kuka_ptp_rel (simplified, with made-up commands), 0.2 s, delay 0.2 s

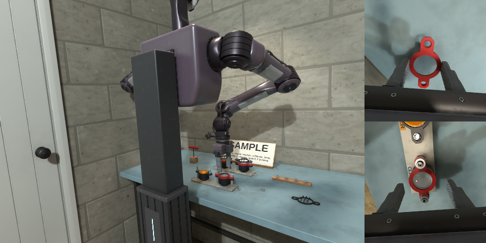R joints 72 18 -119 115 -65 -30 95, 245 -47 95, 0 0 -100, 100 0 0, 74. L joints 69 77 -119 84 -40 -1 63, 337 506 43, 0 0 -100, -58 -81 0, 55. Torso joints 884. Base. Camera -600 -560 439, 74 67 -11, 66 -75 -7

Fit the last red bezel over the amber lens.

R: PTP_REL {A1 2.12, A2 10.18, A3 -2.87, A4 2.58, A5 4.20, A6 -0.21, A7 -9.54}
L: PTP_REL {A1 -0.04, A2 0.81, A3 0.80, A4 8.06, A5 -1.35, A6 -5.55, A7 -0.60}
L: GRIP(50.1)
